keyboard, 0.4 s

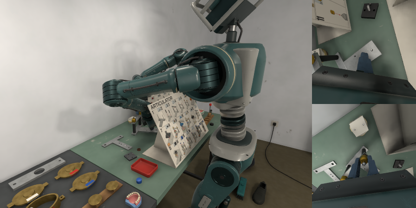R -111 404 1040, 1 100 0, 75 0 66, 23. L -31 478 960, 13 84 53, 46 42 -78, 0. Base. Camera 510, 0 32 95, 100 1 0

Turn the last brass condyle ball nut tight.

R> z15
